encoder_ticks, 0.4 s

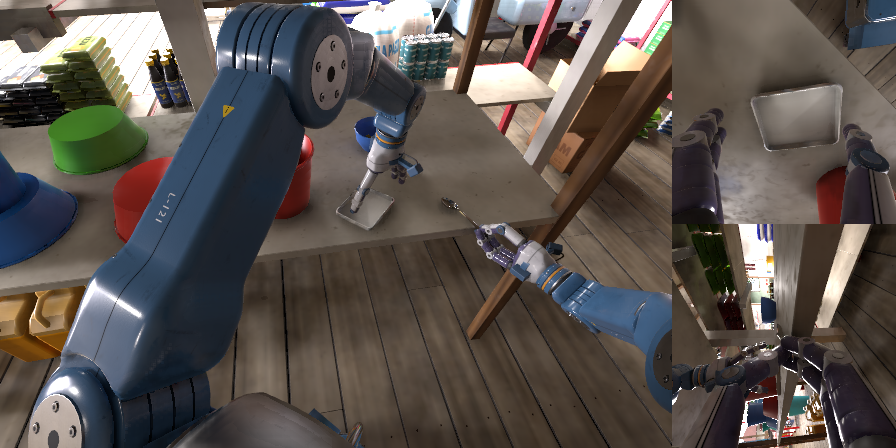R joints 96 -8 57 112 -67 32, 717 63 730, 39 92 -11, 1 -13 -99, 0, tips 0 -2 143, 12 5 146, -12 4 145. L joints 129 7 72 -12 -54 -9, 647 304 774, 3 10 -99, -98 19 -1, 126, tips 0 76 146, 12 -74 147, -12 -74 147. Torso joints 528. Camera 139 47 1289, 53 40 -74, 59 -81 -1
3142,1955,2697,3321,1289,2412,0,0,-2,143,12,5,146,-12,4,145,3515,2127,2868,1906,1436,1943,126,0,76,146,12,-74,147,-12,-74,147,528

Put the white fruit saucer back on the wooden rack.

3142,1955,2695,3321,1289,2413,0,0,-1,143,12,3,145,-12,2,145,3504,2054,2842,1870,1474,1772,126,0,75,146,12,-74,147,-12,-73,147,528
